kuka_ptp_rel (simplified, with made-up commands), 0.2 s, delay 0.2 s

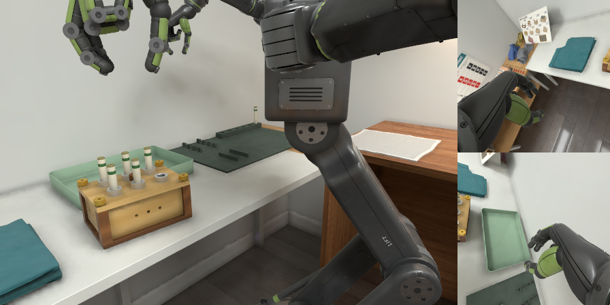R joints 127 65 -96 121 93 -77 42, 422 -224 1174, 0 0 -100, 96 28 0, 27, tips 15 26 124, 24 68 125, 6 68 125, -10 40 66, -21 39 60. L joints 81 134 -45 129 106 -79 22, 204 481 1177, 1 0 -100, -94 -34 -1, 34, tips 15 -22 125, 24 -71 125, 6 -71 125, -10 -40 66, -21 -39 59. Torso joints 437. Base. Camera 12 824 1192, 22 -92 -31, -97 -22 -3

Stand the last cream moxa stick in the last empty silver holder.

R: PTP_REL {A1 -0.90, A2 7.12, A3 -0.07, A4 2.03, A5 -3.33, A6 -2.13, A7 0.18}
R: GRIP(29.6)
L: PTP_REL {A1 0.00, A2 -0.03, A3 -0.08, A4 -0.06, A5 -0.04, A6 0.03, A7 -0.05}
L: GRIP(33.6)
